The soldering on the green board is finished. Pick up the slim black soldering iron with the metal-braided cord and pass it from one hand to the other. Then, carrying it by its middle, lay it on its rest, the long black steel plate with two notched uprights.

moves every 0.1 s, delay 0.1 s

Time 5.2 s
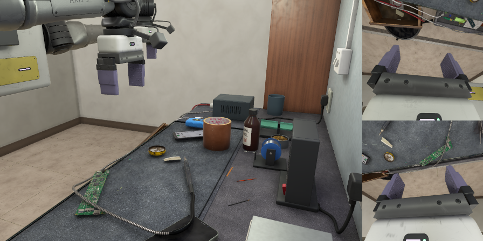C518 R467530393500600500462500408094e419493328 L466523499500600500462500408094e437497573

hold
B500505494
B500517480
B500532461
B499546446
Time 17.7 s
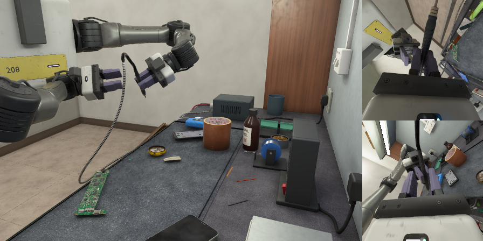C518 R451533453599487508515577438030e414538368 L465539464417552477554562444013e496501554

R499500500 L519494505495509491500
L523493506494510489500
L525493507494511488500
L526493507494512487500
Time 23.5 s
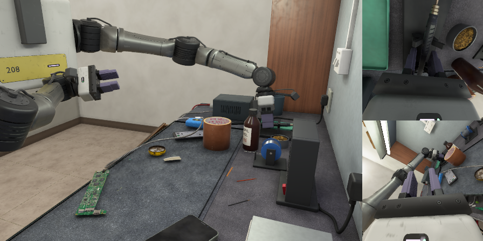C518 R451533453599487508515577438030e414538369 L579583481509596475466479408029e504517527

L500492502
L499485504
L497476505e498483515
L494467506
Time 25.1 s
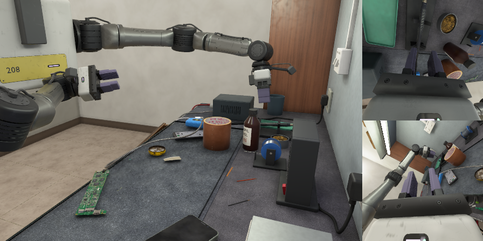C518 R451533453599486508515577438030e414539369 L575561485509596475466479408029e502505539

hold
hold
hold
hold
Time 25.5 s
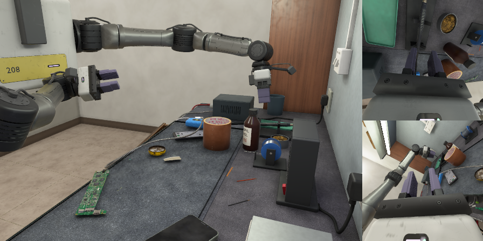C518 R450533453599487508515577438030e414539369 L575561485509596475466479408029e502505539

done
